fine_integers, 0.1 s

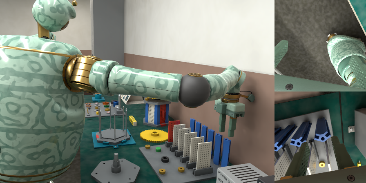R 456 -589 172, 0 0 -100, -62 -78 0, 40. L 382 399 323, 0 1 -100, 0 -100 -1, 110. Base. Camera -400 -737 487, 82 54 -20, 55 -83 1
45634,-58871,17230,-29635,10385,22,4003,38167,39869,32263,-31329,-8,64,11000,0,0,0

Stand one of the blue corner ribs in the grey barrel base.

45544,-59144,16382,-29612,10450,24,4003,38162,39880,32259,-31330,-8,64,11000,3,-4,0
